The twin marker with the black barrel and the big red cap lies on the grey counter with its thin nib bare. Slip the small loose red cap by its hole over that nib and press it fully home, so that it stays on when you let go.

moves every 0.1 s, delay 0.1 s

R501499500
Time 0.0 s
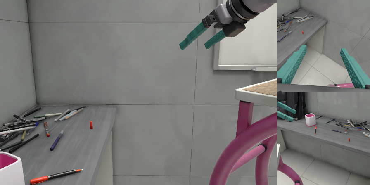C513 R537506418456555571585501552080e604387401

R498500502
R493502505499499499500
R484507510498498498500
R475511516497497498500
R467516521496497497500
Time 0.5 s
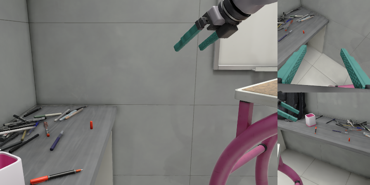C513 R532509421456557570584500554080e602388401

R463519523496496497500
R461522524496495497500
R461524524495495496460
R461526524495496496460
R462527524496496497460
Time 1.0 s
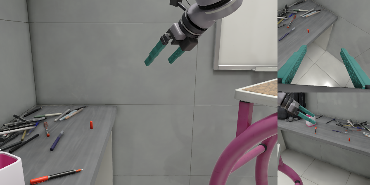C513 R511520433455565562580499559080e588393403

R463528522496495497500
R464528522495496497500e466521506
R464529522495496497484
R465530521496496497500
R465532521496496497500
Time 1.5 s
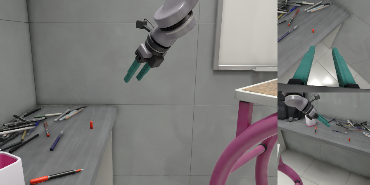C513 R492536445456572554576498565040e569404406

R466532520496496497500
R467533520495495497500
R467533520495495497500
R467534521496496497500
R468535519496496497500
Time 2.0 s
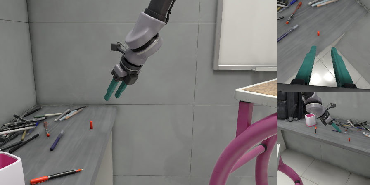C513 R473554456457578545571498570034e551419414

R471534517495496497500
R475532516495496498500
R481524513497496498500
R487516507498497499500
R493507504
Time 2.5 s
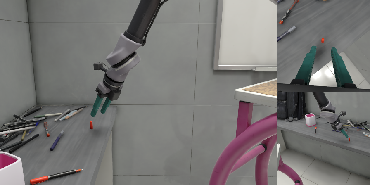C513 R460570464459583537566499575034e538435426

hold
hold
hold
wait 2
R501497499
hold
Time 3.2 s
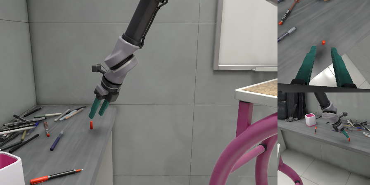C513 R459572464458584536566500575034e537437428

hold
R501499500
R500502501
R498507502500500499500
R495514505
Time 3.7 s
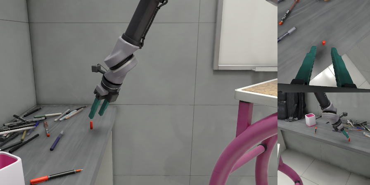C513 R458572464459584536566500575034e537438428

R493518507
R493517507
R494513506
R495509504
R496506503
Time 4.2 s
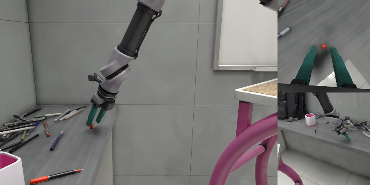C513 R455581468460584536566499575034e533446431

hold
hold
hold
R501499500500500500466
hold
hold
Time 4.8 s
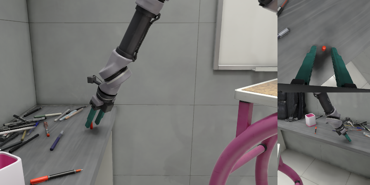C513 R454583468459584536566500575034e532448432

hold
hold
hold
R501498499499500500500
R501496498497502501500
R501494497495505501500
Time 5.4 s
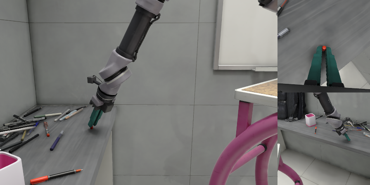C513 R454583468460584536566500575008e532448432

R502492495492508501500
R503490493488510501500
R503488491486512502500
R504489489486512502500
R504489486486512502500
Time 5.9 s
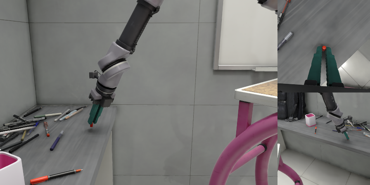C513 R455579465463589527576513563008e535443444

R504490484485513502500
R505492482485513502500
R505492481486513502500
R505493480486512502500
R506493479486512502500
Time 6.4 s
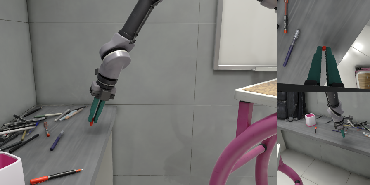C513 R457575457464593512588529538008e539438455

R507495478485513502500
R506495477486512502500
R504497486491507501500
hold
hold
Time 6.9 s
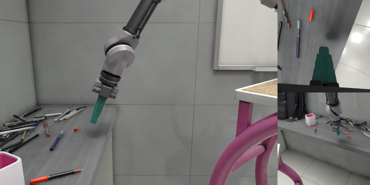C513 R459572447463593498592537513000e541436460

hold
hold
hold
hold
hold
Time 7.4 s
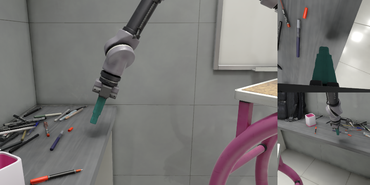C513 R459573447463593498592537513000e541436461

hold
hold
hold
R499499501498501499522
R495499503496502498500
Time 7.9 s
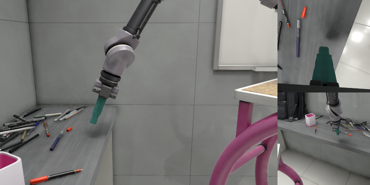C513 R459573447463593498592537513000e541436461

R489500509493504497500
R483500513489505496500
R476501519486507494500
R471501521484507493500
R470503521483507493500
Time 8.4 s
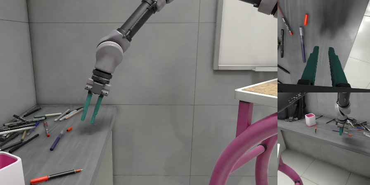C513 R452573452469594486595531500022e543450481

R470504522484508494500
R473506518484508494500
R476507516484507494500
R483508512485507494500
R489507507487506495500
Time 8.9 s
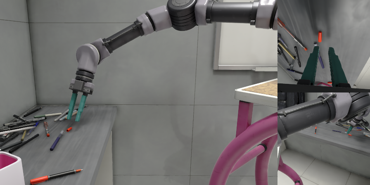C513 R437576462478590462597515480022e540480488

R494505504491504497500
R498504502494503498500
hold
hold
hold
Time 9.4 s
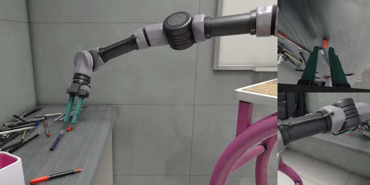C513 R433579465481585450596505472022e537495482

hold
R500502499
R500505497500501500500
R500509496
R501511497500501500500
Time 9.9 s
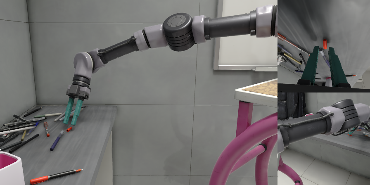C513 R433581464481585450596505471022e537496481

R501510498501501500500
R500506500
R500503500
hold
hold
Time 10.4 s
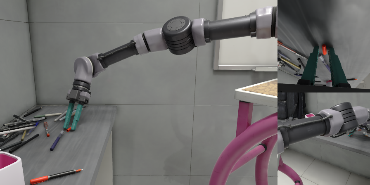C513 R433585464480585451595505470022e536499480

hold
R502500499500500500478
hold
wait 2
R501499499500501500500
R502496497500502500500
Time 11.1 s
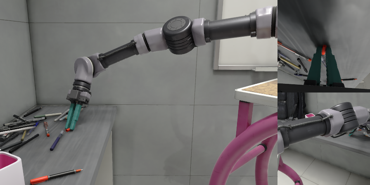C513 R433585464480585451595505470009e536499480

R505491493501505499500
R509482484501509499500
R515475475501513498500
R521473465501514498500
R525475459501514497500
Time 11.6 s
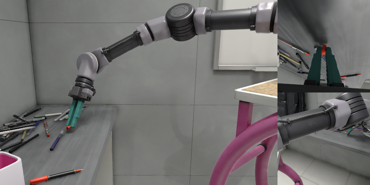C513 R437580458476586455591504458009e540483489

R527479456501513497500
R527481454501513497500
R527483453501513498500
R526485453501513498500
R526488453501512497500
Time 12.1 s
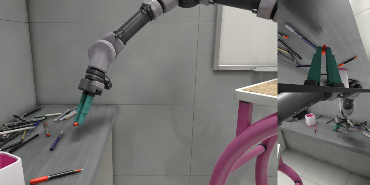C513 R450569436469588464578502437009e543454484

R526490452501512497500
R526493452501513498500
R525495452501514498500
R522498456501514497500
R520501460502514497500
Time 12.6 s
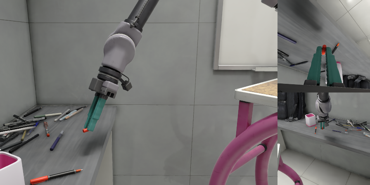C513 R464565411465590473561500421009e542433455

R514503472501511498500
R509502482501507499500
R504501494
hold
hold
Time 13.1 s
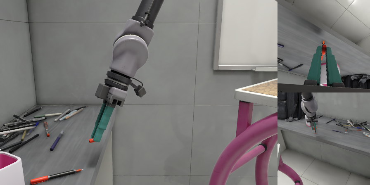C513 R470566398464591480547500412009e543427431

hold
R501499499
R501500499
R500505499
R499511500
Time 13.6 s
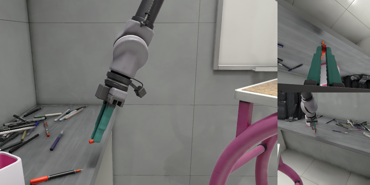C513 R470567398464591480547500412009e543427431

R499521499
R498528498
R498532498500501501500
R497530498
R495521497
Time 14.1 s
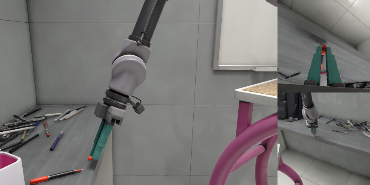C513 R469580397464591481547500412009e538436429

R493512496
R491503495
R492500495
R491498495
R492499495
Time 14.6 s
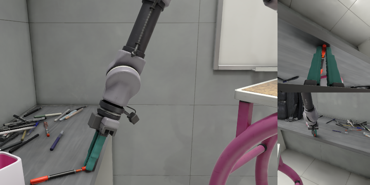C513 R465585395463591481547500412009e534443427

R493499496
R496499497
R498498498
hold
hold
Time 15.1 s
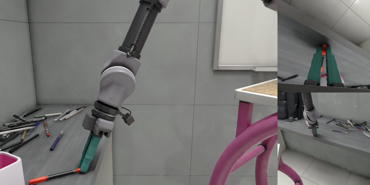C513 R462585394463591481547500412009e534445426

hold
hold
R501499500499500501515
hold
R501499501500500500500
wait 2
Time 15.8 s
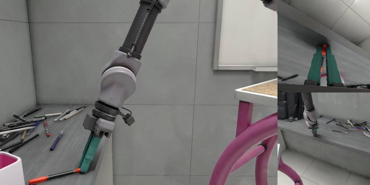C513 R462585394463591480547500412009e534445427

hold
R500498499
R500497499501498500500
R501495500502495500500
R501493500503490500500
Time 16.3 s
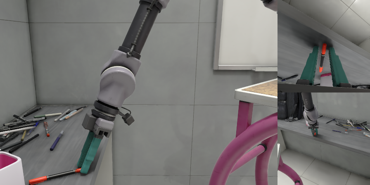C513 R462585394463591480548500412024e534445427

R501491500504486499500
R501489499505484499500
R500489500506482500533
R500490499506481500500
R500492500506482499500
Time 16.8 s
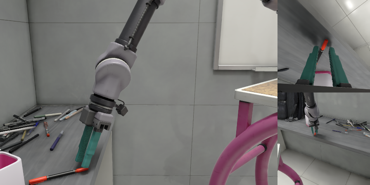C513 R462581393469593479568506427024e534444432

R501494499506482499500
R500495499506482499500
R500496499506481499500
R499496499506481499500
R500498500506482499500
